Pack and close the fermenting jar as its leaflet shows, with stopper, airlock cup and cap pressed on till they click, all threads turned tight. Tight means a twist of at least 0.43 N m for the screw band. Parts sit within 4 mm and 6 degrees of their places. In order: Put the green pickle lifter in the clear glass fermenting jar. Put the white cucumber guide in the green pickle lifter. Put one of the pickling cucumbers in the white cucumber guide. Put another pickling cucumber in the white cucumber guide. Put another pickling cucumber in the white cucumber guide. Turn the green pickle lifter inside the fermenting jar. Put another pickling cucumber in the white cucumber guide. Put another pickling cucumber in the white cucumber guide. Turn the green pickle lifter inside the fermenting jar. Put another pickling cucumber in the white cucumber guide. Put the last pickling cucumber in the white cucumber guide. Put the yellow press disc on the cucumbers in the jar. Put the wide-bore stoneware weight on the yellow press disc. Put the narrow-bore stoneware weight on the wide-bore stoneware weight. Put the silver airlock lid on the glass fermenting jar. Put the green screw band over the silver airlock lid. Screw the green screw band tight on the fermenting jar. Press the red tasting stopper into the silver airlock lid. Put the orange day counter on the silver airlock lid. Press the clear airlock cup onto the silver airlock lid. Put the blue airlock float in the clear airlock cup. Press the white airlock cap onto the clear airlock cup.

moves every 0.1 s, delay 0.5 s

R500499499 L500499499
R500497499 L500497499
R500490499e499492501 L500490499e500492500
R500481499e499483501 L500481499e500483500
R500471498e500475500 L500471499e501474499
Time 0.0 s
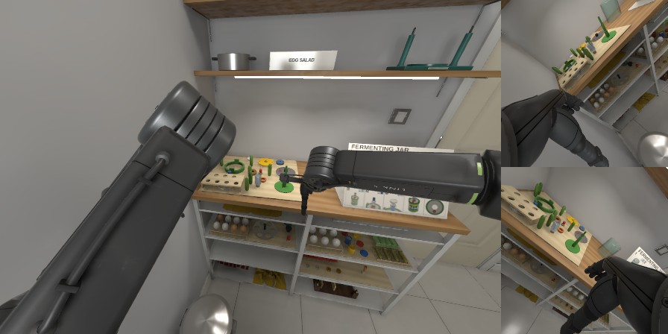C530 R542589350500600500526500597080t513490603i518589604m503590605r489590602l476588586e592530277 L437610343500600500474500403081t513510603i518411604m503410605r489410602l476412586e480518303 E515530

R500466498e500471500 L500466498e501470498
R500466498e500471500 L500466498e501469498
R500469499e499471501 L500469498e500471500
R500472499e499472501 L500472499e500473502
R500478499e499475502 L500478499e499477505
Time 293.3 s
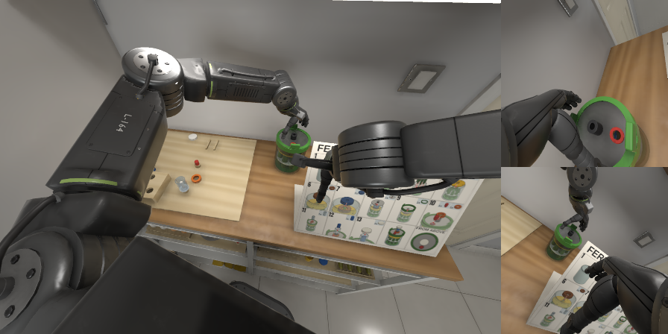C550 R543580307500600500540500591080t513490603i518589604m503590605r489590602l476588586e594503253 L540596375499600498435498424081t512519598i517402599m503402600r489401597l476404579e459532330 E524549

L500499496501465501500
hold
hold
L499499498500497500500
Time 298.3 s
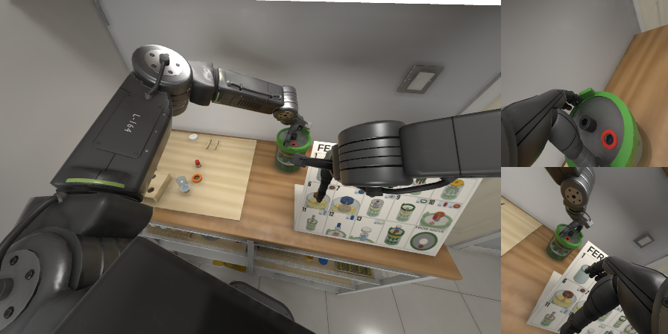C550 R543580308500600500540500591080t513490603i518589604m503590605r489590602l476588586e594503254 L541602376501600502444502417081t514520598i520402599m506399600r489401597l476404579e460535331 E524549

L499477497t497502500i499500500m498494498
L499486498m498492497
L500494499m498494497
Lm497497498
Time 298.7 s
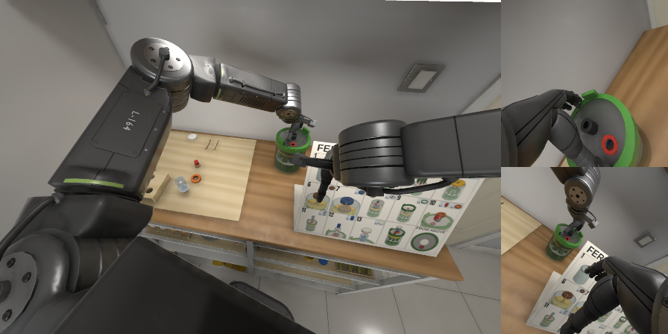C550 R543580307500600500540500591080t513490603i518589604m503590605r489590602l476588586e594503253 L540600375500600501450501413081t515518599i519402599m508408603r489401597l476404579e460533329 E524549

hold
hold
hold
Lt500499500i500501501r500501501
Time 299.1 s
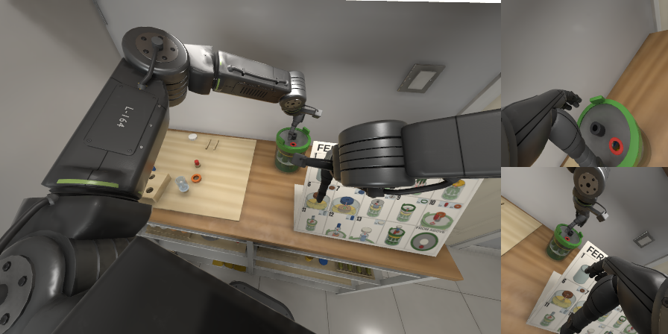C550 R543580307500600500540500591080t513490603i518589604m503590605r489590602l476588586e594503253 L540593375500600500453500412081t513520599i518402599m506403601r489401597l476404579e461529329 E524549

Lt500496502i501504503m501502502r500516503l501507505
Lt500493503i502507504m501506503r500549494l503534510
Lt500492504i502508504m502508505r502562469l505558494
Li501506503m501507504r502546459l505555470
Lr502520467l505530463
Ll503508475
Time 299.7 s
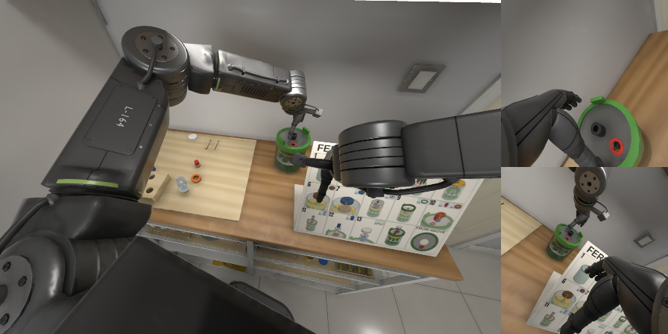C550 R543580307500600500540500591080t513490603i518589604m503590605r489590602l476588586e594503253 L540593375500600500453500412081t513519599i518402600m503402600r489402597l476404579e461529328 E524549

Lr500501496l500501492
L498499499t500493502i500503501m500503500r500500496l500500496
L488498498500502500500t500487501i500508501m500508500
L474495498500505500500t500484501i500512501m500512500
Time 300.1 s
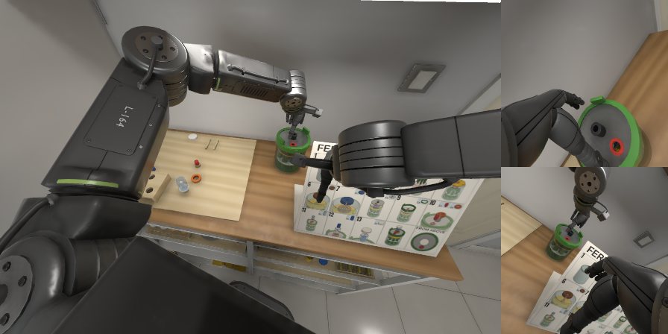C550 R543580307500600500540500591080t513490603i518589604m503590605r489590602l476588586e594503253 L540593375500600500453500412081t513512603i520410604m505409605r491465566l482465568e461529328 E524549

L457493497500509500500i500510500m500512500
L443491496500511499500t500490500m500512500e441496496
L434492496500513500500t500494500i500506499m500512500
L430494495500514500500t500493500i500509500m500510500
